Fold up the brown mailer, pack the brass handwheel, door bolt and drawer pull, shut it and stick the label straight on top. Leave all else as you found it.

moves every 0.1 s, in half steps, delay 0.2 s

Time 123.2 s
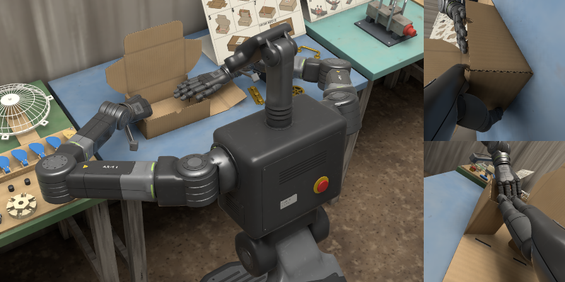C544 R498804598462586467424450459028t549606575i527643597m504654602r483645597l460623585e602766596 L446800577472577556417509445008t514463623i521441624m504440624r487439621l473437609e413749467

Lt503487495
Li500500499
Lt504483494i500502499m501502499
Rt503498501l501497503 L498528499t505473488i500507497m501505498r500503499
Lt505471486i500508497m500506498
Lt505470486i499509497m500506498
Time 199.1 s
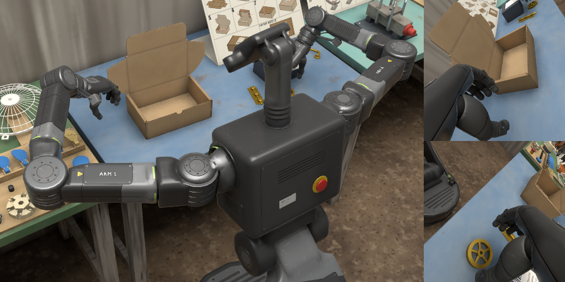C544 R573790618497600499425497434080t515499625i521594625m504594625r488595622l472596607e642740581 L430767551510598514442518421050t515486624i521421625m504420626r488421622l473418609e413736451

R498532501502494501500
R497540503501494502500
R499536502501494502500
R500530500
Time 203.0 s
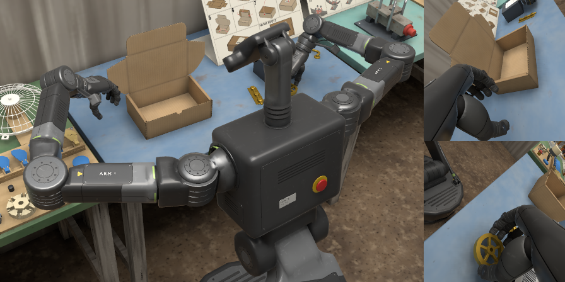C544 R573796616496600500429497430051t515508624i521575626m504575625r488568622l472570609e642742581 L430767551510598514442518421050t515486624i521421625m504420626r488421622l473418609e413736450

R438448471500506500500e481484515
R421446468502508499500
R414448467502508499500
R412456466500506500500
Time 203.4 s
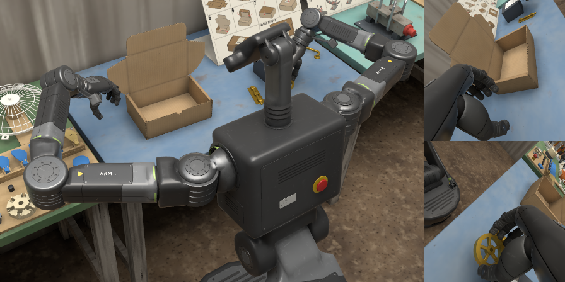C544 R566787612496600500427497431051t515508624i521575626m504575625r488568622l472570609e641740582 L430767551510598514442518421050t515486624i521421625m504420626r488421622l473418609e413736451

R412462468500506500500
R412466466500508500500e448484531
R411470464500508500500e444482530
R409476463500508500500e440482529
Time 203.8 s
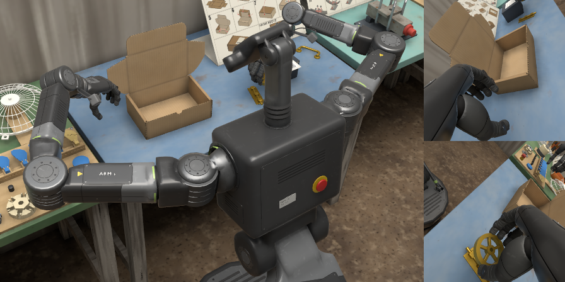C544 R548778606497600501424498435051t515508624i521575626m504575625r488568622l472570609e633737588 L430767551510598514442518421050t515486624i521421625m504420626r488421622l473418609e413736451

R408480465501508502500e433484529
R408486465502508501500e430484525 Le500494500
R408490465502508501500e425484523
R407494463501508502500e424484519
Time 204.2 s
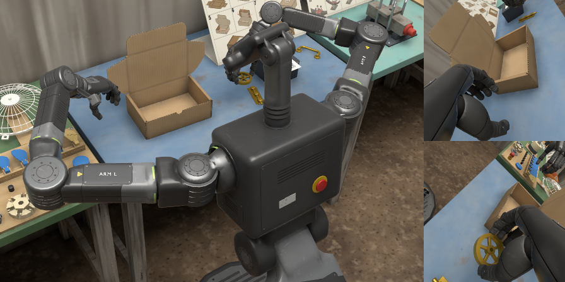C544 R525773598497600501420499440051t515508624i521575626m504575625r488568622l472570609e616733596 L430767551510598514442518421050t515486624i521421625m504420626r488421622l473418609e413736450

R409500465500508500500
R408504465500508500500
R408508465501508502500
R408512465501508502500e414492503
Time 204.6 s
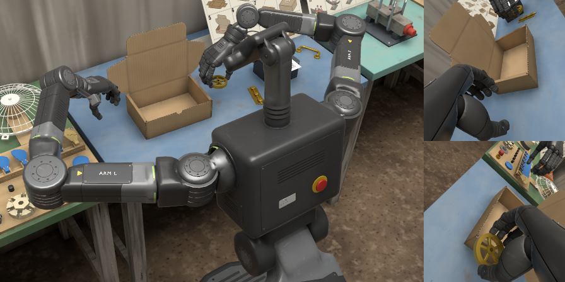C544 R508772592498600502417499445051t515508624i521575626m504575625r488568622l472570609e604730599 L430767551510598514442518421050t515486624i521421625m504420626r488421622l473418609e413735450

R409514465502508499500e410490498
R410518467502508499500e411494493
R419522468501506502500e421502491
R451514480501504502500
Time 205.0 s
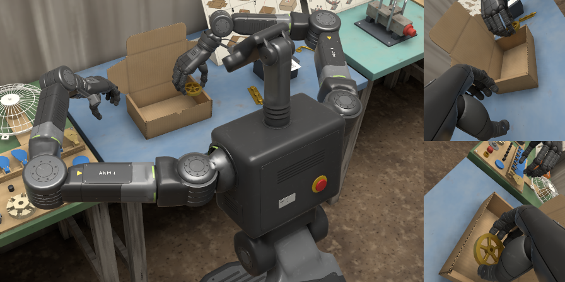C544 R487775585499600502414500449051t515508624i521575626m504575625r488568622l472570609e585728600 L429767551510598514442518421050t515486624i521421625m504420626r488421622l473418609e413735450

R486502494
R502496501t500517499i500490498m501494499
R504496501
hold
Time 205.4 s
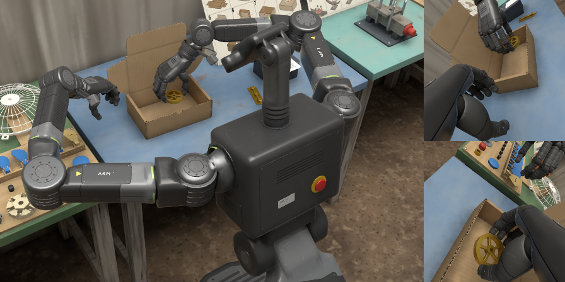C544 R476778581499600502412500452051t515508624i521575626m504575625r488568622l472570609e574729599 L429767551510598514442518421050t515486624i521421625m504420626r488421622l473418609e413735450

hold
hold
R504496501
hold
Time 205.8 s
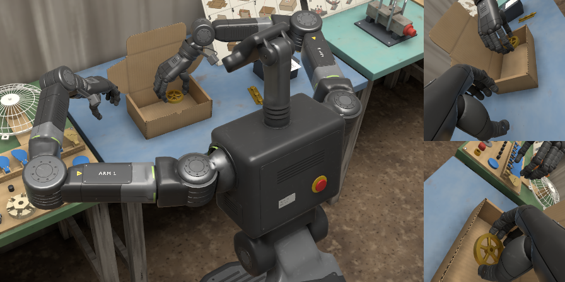C544 R476778581499600503412500452051t514508625i522575626m504575626r488568622l472570609e574729599 L429767551510598514442518421050t515486624i521421625m504420626r488421622l473418609e413735450

hold
hold
R502520499
R504544501
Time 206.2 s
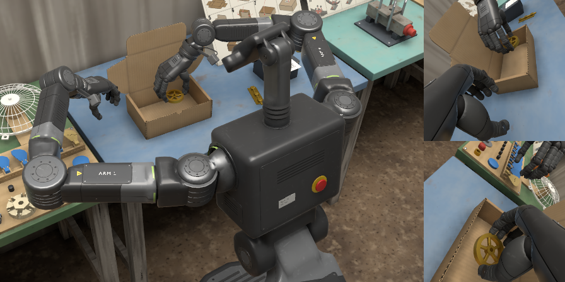C544 R476778581498600503412500452051t514508625i522575626m504575626r488568622l472570609e574729599 L429767551510598514442518421050t515486624i521421625m504420626r488421622l473418609e413735450

R504556501498500499500
R504554501
R502556499498500499500e492528500
R501552498498500499500e494526500
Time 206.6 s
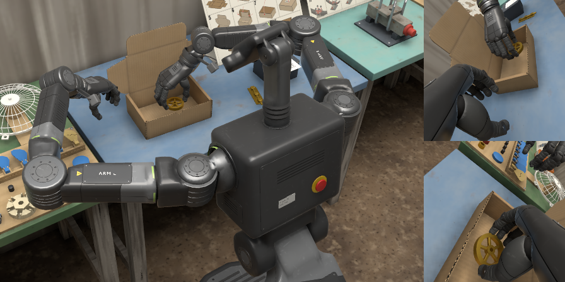C544 R476787582499600502412500452051t514508625i522575626m504575626r488568622l472570609e574733599 L429767551510598514442518421050t515486624i521421625m504420626r488421622l473418609e413735450

R502536499t502517498e494520500
R504522499e496514499
R504514499e496510499
R502512499e496508499
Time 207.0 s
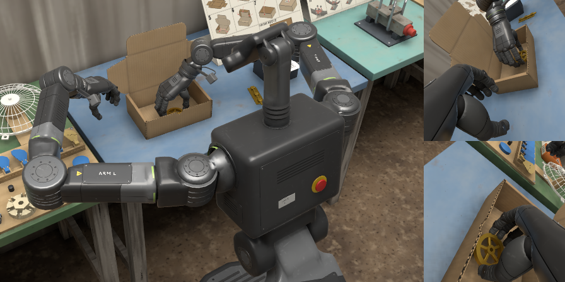C544 R476797581500600500412500452051t515509624i522575626m504575626r488568622l472570609e573738600 L429767551510598514442518421050t515486624i521421625m504420626r488421622l473418609e413735450

R502514499
R502512499
hold
R504502499t500513500i499493499m500495499
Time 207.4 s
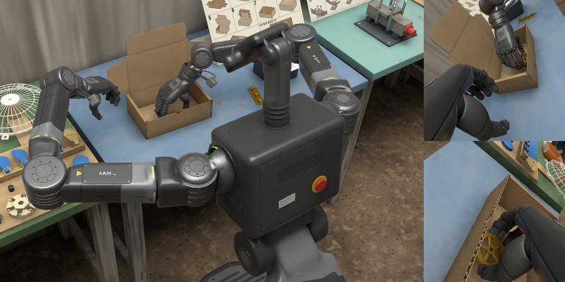C544 R476801581500600500412500452051t516509624i522575626m504575626r488568622l472570609e573741599 L429767551510598514442518421050t515486624i521421625m504420626r488421622l473418609e413735450

Rt500504500i500498500m500499500
Rt500499500i500501500m500501500r500501500l500501500
Ri500502500m500502500r500502500l500502500
Rt500499500i500503500m500503500r500503500l500503500
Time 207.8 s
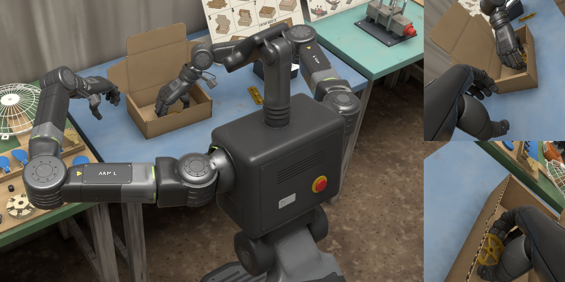C544 R476801581499600500412500452053t515507624i521575626m504575625r488568622l472570609e573741599 L429767551510598514442518421050t515486624i521421625m504420626r488421622l473418609e413735450

Rt500499500i500504500m500503500r500503500l500503500
Rt500496500i500509500m500508500r500507500l500507500
Rt500492500i500518500m500515500r500516500l500517500
Rt500492500i500522499m500519500r500516501l500520498
Rt500497500i499519498m500518499r500515500
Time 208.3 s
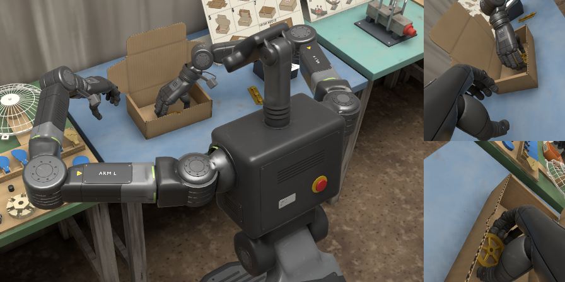C544 R476801581499600500412500452059t515504624i521578625m504579625r488573622l472575609e573741599 L429767551510598514442518421050t515486624i521421625m504420626r488421622l473418609e413735450

Rt500502500i499505499m500514499r500509499
Ri500496501
Rm500503500
Rt500508501i500493501m500494501
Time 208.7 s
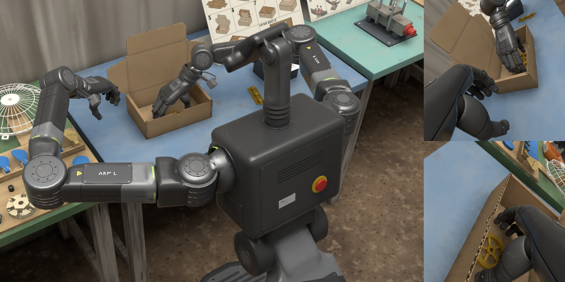C544 R476801582500600500412500452086t515499624i521599624m504601624r488593622l472594607e573741599 L429767551510598514442518421050t515486624i521421625m504420626r488421622l473418609e413735450

Rt500513501i500492501m500491501
Rt500515501i500492501m500491501
R502500499t500510500m500494500
Rt500505500i500497500m500496500r500493500l500495502
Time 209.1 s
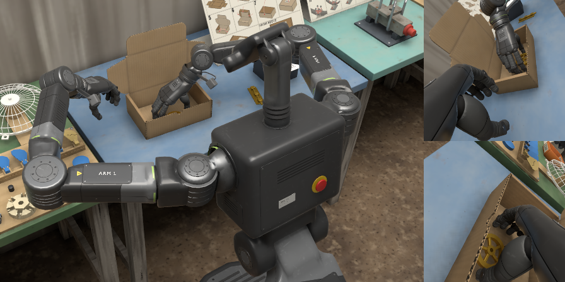C544 R476801581500600500412500452072t515506625i521590626m504595625r488594621l472594607e573741599 L429767551510598514442518421050t515486624i521421625m504420626r488421622l473418609e413735450

Rt500502499r500492500l500493502
Rt500500499m500498500r500493500l500493501
Rr500496500
R504498499i500498500m500498500r500496500l500497500
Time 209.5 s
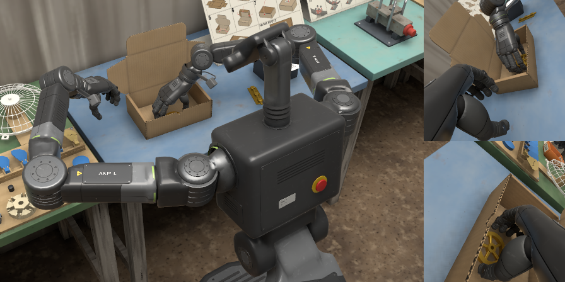C544 R476801581500600500412500452064t515510625i521588626m504590625r488587621l472588609e573741599 L429767551510598514442518421050t515486624i521421625m504420626r488421622l473418609e413735450

R504482499t500491500i500505499m500503500r500508500l501506499
R502460501t500490500i500507499m500504500r500510500l501507499
R502434499500500500500i500506500
R502420499t500497500i500502500l499503499e499460498
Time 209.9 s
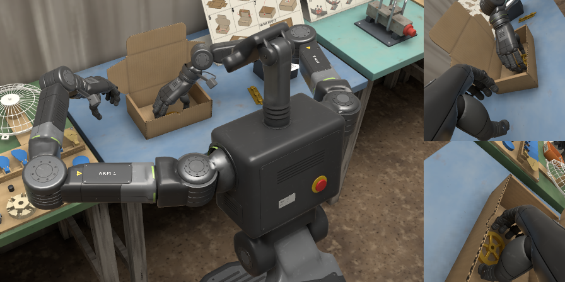C544 R476800581500600500412500452066t515508624i521588626m504590625r488586622l472587609e573740600 L429767551510598514442518421050t515486624i521421625m504420626r488421622l473418609e413735450

R502414499i500499500e497454497
R502420499e499460496
R504450499
hold
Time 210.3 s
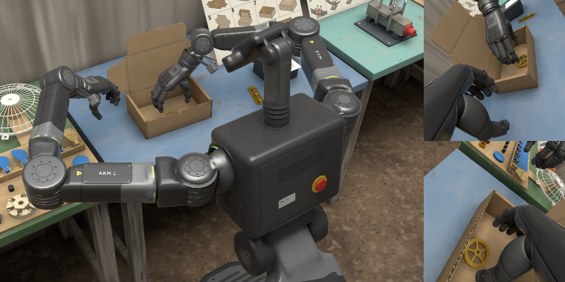C544 R476783581500600500412500452078t515500624i521593625m504593625r488594621l472593608e574731599 L429767551510598514442518421050t515486624i521421625m504420626r488421622l473418609e413735450

hold
R502498499
hold
hold
hold
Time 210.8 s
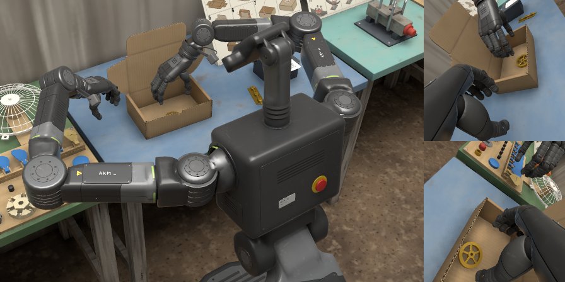C544 R476779581500600500412500452078t515500624i521593625m504593625r488594621l472593608e574730599 L429767551510598514442518421050t515486624i521421625m504420626r488421622l473418609e413735450

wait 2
Ri500501500m500499500
Rt500497500i498504500m500488499r500493500l501500500
Rt500493500i496507500m501463482r500468491l502482503
Rt500490499i495507500m501456463r502450467l506454491
Rt500491499i496507499m501471458r503459452l506448465
Ri498505499m501488474r502482459l503471453
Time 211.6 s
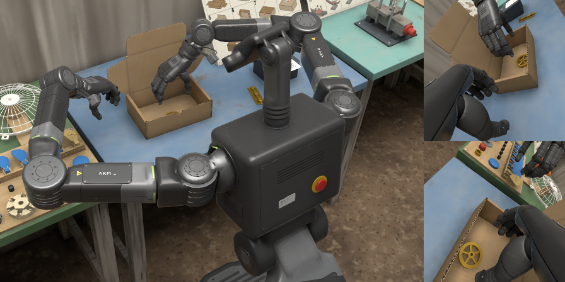C544 R476779581500600500412500452075t515496624i519598625m505574620r487580620l473588609e574730599 L429767551510598514442518421050t515486624i521421625m504420626r488421622l473418609e413735450

Rm501497490l501493467
Rm501499494l500502488
Rm500500495r500500498l501500498
Rr500500498l501500498
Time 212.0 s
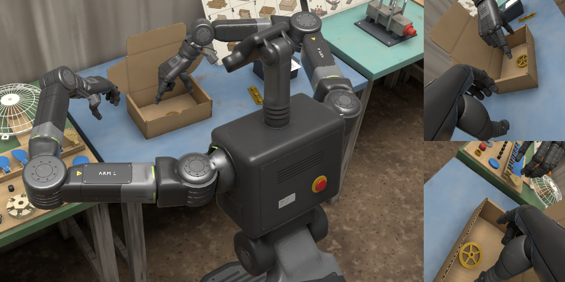C544 R476779581500600500412500452072t515488623i515605624m506544579r490540568l478538564e574730599 L429767551510598514442518421050t515486624i521421625m504420626r488421622l473418609e413735450

hold
Rr500501499l500500498
R504498501t500506502i500494502l500501498
R534498518500502500500t500513502i500487502
R572498536500506500500t501515501i500484498
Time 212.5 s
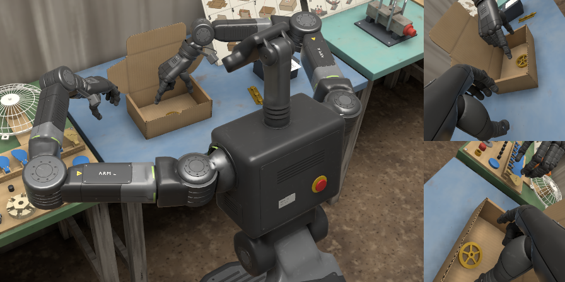C544 R476779581500600500412500452072t515488623i515606624m506544574r490540566l479538561e574730599 L429767551510598514442518421050t515486624i521421625m504420626r488421622l473418609e413735450

R594500549500508500500t500511498i499488495e594504510 L504496501
R599500550500508500500t500508493i500490488e599504504
R596502548500508500500t500510486i501489485e595508499
R594506549500508500500t501510485i502490489e592514494
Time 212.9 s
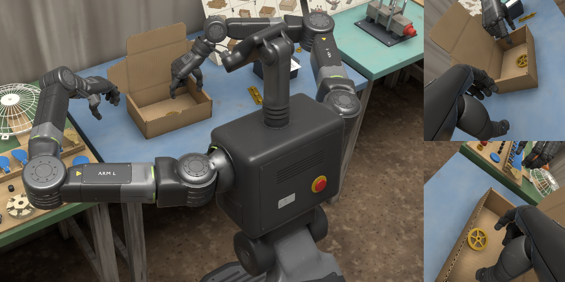C544 R488779588500600500410500455047t515504624i515587623m506544574r490540566l479539560e586730600 L429767551510598514442518421050t515486624i521421625m504420626r488421622l473418609e413735450

R597508550499508498500t501510489i501491495e588514488
R596510548499508498500t501511495i501491499e585512483
R594518547500508500500t501509498i501494499e579512478
R594522547500506500500t500503500i500496500
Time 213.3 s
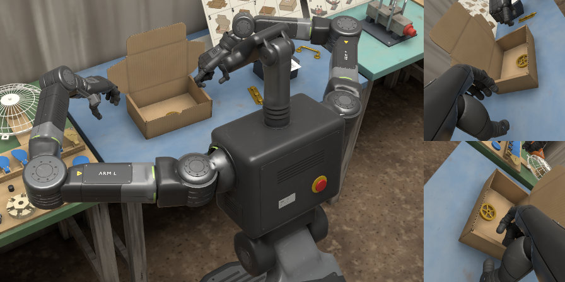C544 R508780598500600500408500461027t516516608i517574608m506544574r490540566l479539560e606733599 L429767551510598515442518421050t515486624i521421625m504420626r488421622l473418609e413735450

R592526547500506500500i500498500
R590532548499508498500t500499500 L502500499
R587538547499508498500t500503500
R584542543500508500500t500501499i500498499
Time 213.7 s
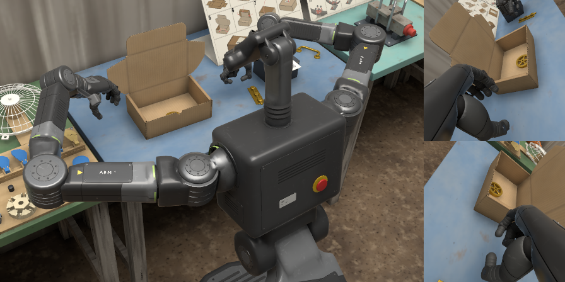C544 R531786609499600500406500467017t517523607i517567608m506544574r490540566l479539560e626737592 L430767551510598514442518421050t515486624i521421625m504420626r488421622l473418609e413734450

R557530528500506500500i500499500
R524510510t500501499i500499499
Rt501504499i501496499m500500498r500500499l500500498
Rt501507498i501494497m500500497r500500497
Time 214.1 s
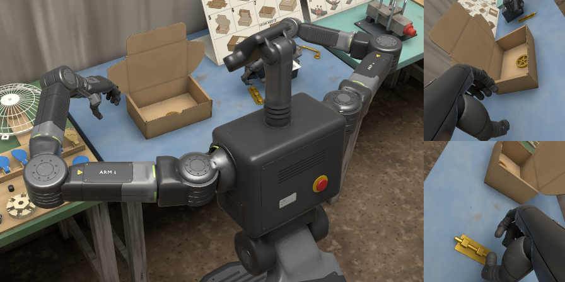C544 R545793616500600500404500471015t517525606i517566608m506544574r490540566l479539560e634740587 L430767551510598514442518421050t515486624i521421625m504420626r488421622l473418609e413734450

Rt500500501i500501501m500500501r500500501l500499500
Rt500499501m500500502l500500501
Rr500500502
R499496496
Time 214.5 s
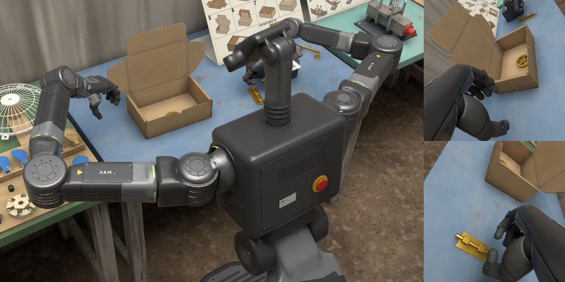C544 R545793616500600500404500471009t517530605i518563606m506544572r490540564l478539558e634740587 L430767551510598514442518421050t515486624i521421625m504420626r488421622l473418609e413734451

hold
R499498498l501500500
hold
hold
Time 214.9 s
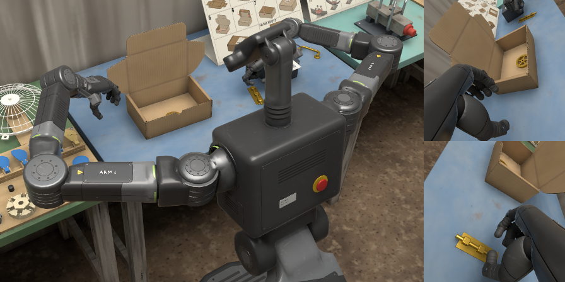C544 R545793616500600500404500471012t517528606i518566608m506544574r490540566l478539559e634740587 L430767551510598514442518421050t515486624i521421625m504420626r488421622l473418609e413734451

R502520499
R502540501500498500500
R502534501
R500512500
R499506498e497494503
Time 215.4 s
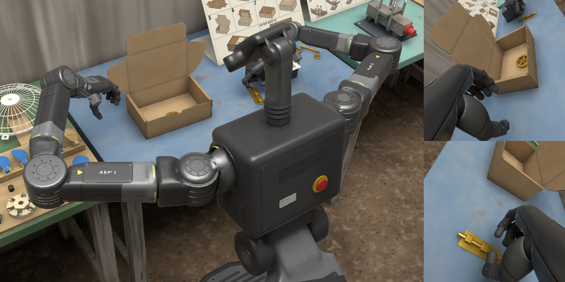C544 R545799616500600500405500470012t517528606i518566608m506544574r490540566l479539559e633742588 L430767551510598514442518421050t515486624i521421625m504420626r488421622l473418609e413734450

R499514498
R502518499
R502518499
R501520498
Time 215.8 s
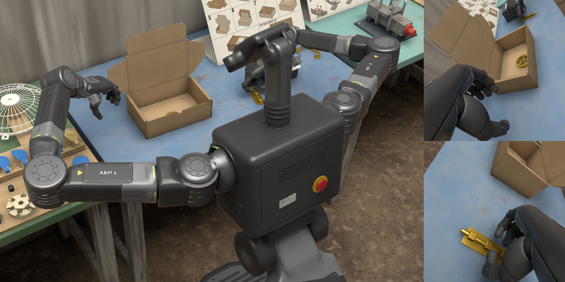C544 R545801616500600500405500470012t517528606i518566608m506544574r490540566l479539559e633741588 L430767551510598514442518421050t515486624i521421625m504420626r488421622l473418609e413735451

R499518498
R499510498
hold
Ri499501500
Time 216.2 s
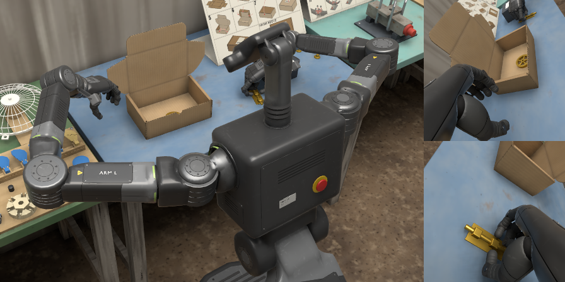C544 R545806616500600500404500470012t517528606i518566608m506544574r490540566l479539559e632743588 L430767551510598514442518421050t515486624i521421625m504420626r488421622l473418609e413735451

Rt500502500i500498500
R502500499t500505500i500496500
hold
Ri500496501
Rt500502500i500496501
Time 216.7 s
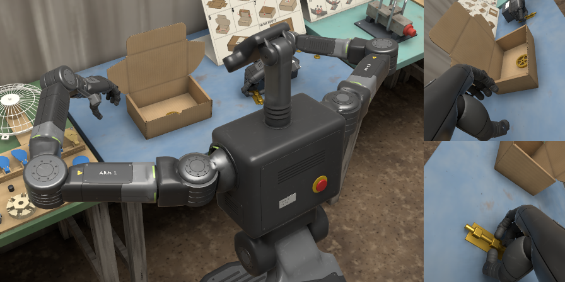C544 R545806616500600500404500470008t517531606i518563607m506544574r490540566l479539559e632743588 L430767551510598514442518421050t515486624i521421625m504420626r488421622l473418609e413735451

Ri500496500
Rt500498500i500495500
Rt500500499i500498499
Rt501506497i501495497m500500498r500500497l500500498
Rt502511495i502492495m500500497
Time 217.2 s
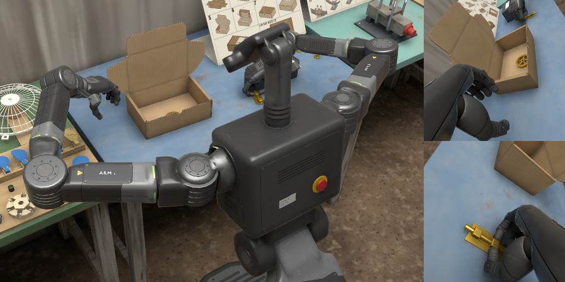C544 R545806616500600500404500470004t517532606i518559608m506544574r490540566l479539559e632743588 L430767551510598514442518421050t515486624i521421625m504420626r488421622l473418609e413735451

Ri502491495m500500497r500500497l501500497
R501500498t501511495i502490495m500500497r500500497
Rm500500497r500500497l501501498
Rm500500497r500500497l500500498
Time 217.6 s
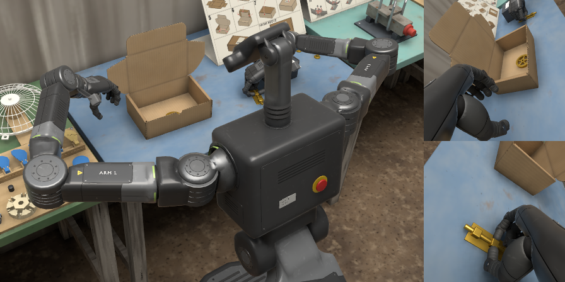C544 R545806617500600500404500470002t518534606i519559607m506544570r490540563l479539556e632743588 L430767551510598514442518421050t515486624i521421625m504420626r488421622l473418609e413735451

Ri501489495m500500497r500500497l500500498
R501498498
R501492498m500500497r500501497l500501498
R501486498
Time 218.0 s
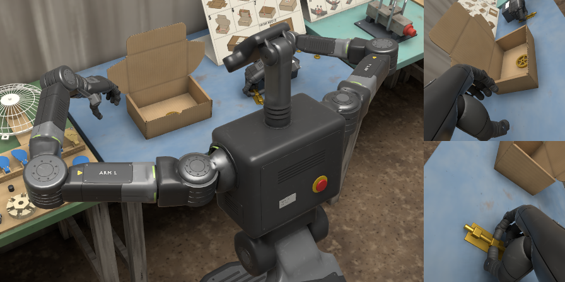C544 R545806616500600500404500470002t518534606i519559607m506544567r490540559l479540554e632743588 L430767551510598514442518421050t515486624i521421625m504420626r488421622l473418609e413735451

R499478498
R500472500m500501498r500501499l500501499
R500456500
R495438497
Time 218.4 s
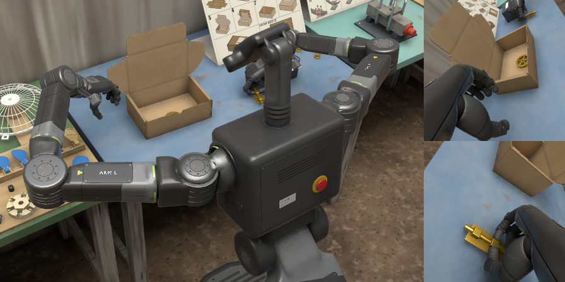C544 R545802616500600500405500470002t518534606i519558608m506544564r490541557l478541552e633742588 L430767551510598514442518421050t515486624i521421625m504420626r488421622l473418609e413735451

R467436486r499501499l500501499
R439448473500502500500e466480520
R420458464e451478526
R418462464500502500500e441482528
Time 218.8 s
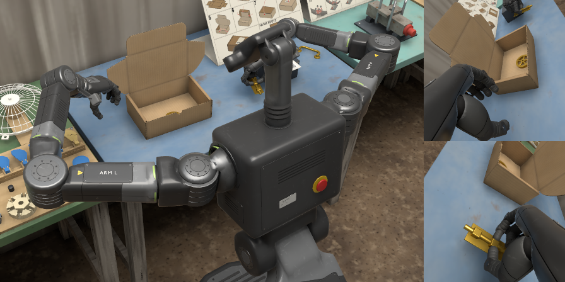C544 R538791614500600500404500471003t518534606i519558608m506545563r490542556l478542551e630739590 L430767551510598514442518421050t515486624i521421625m504420626r488421622l473418609e413735450

R416466465e437484528
R415472463500502500500e434480524
R413472464
R415478463501502502500
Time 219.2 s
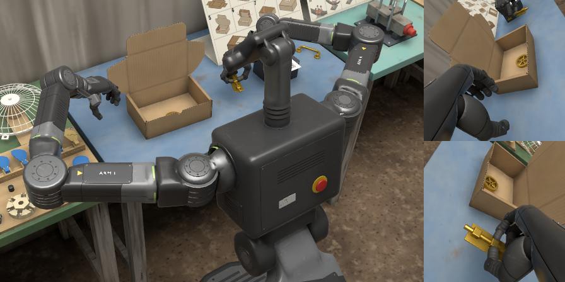C544 R523785608500600500404500472003t518534606i519558608m506545563r490542556l478542551e621736594 L430767551510598514442518421050t515486624i521421625m504420626r488421622l473418609e413735451

R415484463
R413484464501502502500e421484513
R413484464500504500500e420482510
R413488464e416484504
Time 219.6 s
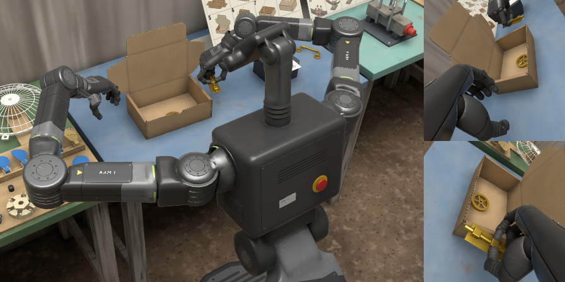C544 R501781600500600500404500473003t518534606i519558608m506545563r490542556l478542551e601732600 L430767551510598514442518421050t515486624i521421625m504420626r488421622l473418609e413735450

R413490464e413484499
R413492462501502502500
R415494463
R413494464501502502500
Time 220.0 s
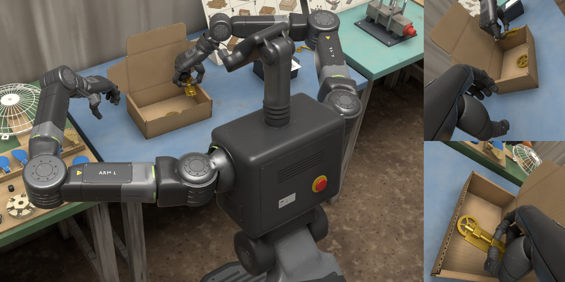C544 R485780594501600500403501475003t518534606i519558608m506545563r490542556l478542551e587729600 L429767551510598514442518421050t515486624i521421625m504420626r488421622l473418609e413735450

R416496465
R420496466501502502500e419494477
R451496478
R485496492
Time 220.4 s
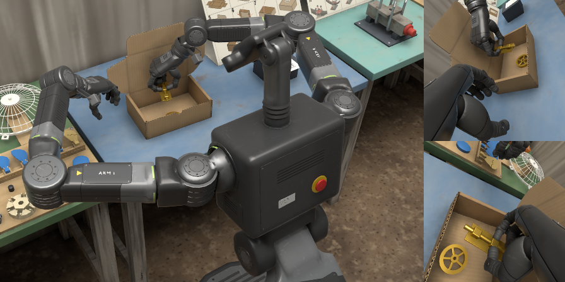C544 R466779586501600500403500476003t518534606i519558608m506545563r490542556l478542551e569728598 L429767551510598514442518421050t515486624i521421625m504420626r488421622l473418609e413735450

hold
hold
hold
R502496499
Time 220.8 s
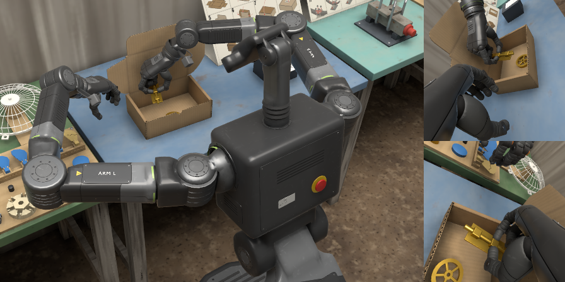C544 R462779585500600500403500476003t518534606i519558608m506545563r490542556l478542551e562727596 L430767551510598514442518421050t515486624i521421625m504420626r488421622l473418609e413735450

hold
R504496501
R504496501
hold
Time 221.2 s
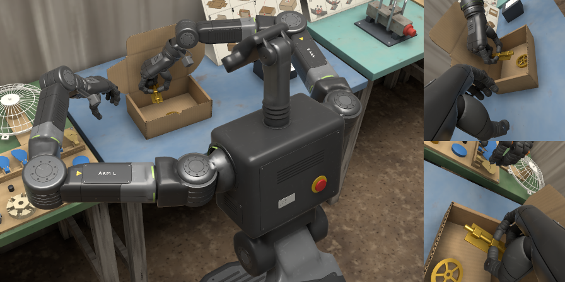C544 R462779585500600500403500476003t518534606i519558608m506545563r490542556l478542551e563727596 L429767551510598514442518421050t515486624i521421625m504420626r488421622l473418609e413735450

hold
R502522499
R502550499
R504564499
